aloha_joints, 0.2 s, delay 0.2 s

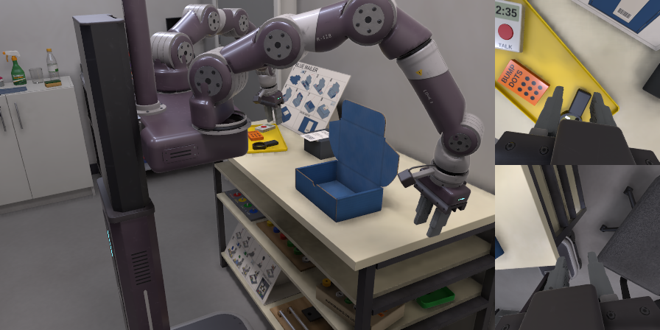R joints 43 64 -1 84 14 43 -51, 410 -475 139, 0 22 -98, -5 -97 -22, 30. L joints 32 64 21 55 5 28 -18, 534 464 101, 20 8 -98, 31 -95 -2, 40. Torso joints 791. Base. Camera -252 -1052 635, 37 84 -39, 91 -41 -4
[0.553, 1.115, 0.371, 0.960, 0.086, 0.487, -0.311, 0.43, 0.757, 1.109, -0.018, 1.465, 0.237, 0.746, -0.898, 0.32, 0.791, 0.000, 0.000, 0.000]

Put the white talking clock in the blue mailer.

[0.549, 1.105, 0.376, 0.970, 0.082, 0.481, -0.304, 0.43, 0.761, 1.116, -0.020, 1.455, 0.236, 0.751, -0.902, 0.32, 0.791, 0.020, 0.099, -0.001]
